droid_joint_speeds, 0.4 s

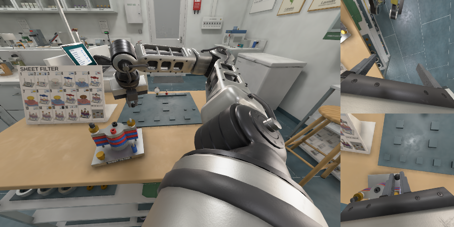R joints 121 76 -107 125 -102 95 84, 406 -360 970, 35 -28 -90, -61 -79 1, 15. L joints 137 40 -100 82 124 -115 46, 407 224 1171, 0 0 -100, 0 100 0, 110. Torso joints 321. Base. Head -62 36. Camera 81 -77 1210, 38 -71 -59, -88 -47 0

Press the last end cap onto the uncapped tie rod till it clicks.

[0.15, -0.19, -0.01, 0.30, 0.21, 0.10, 0.43, 1.00, 0.00, 0.00, 0.00, -0.01, 0.00, 0.00, 0.00, 0.00, -0.002, 0.000, 0.000, 0.000, 0.00, 0.00]
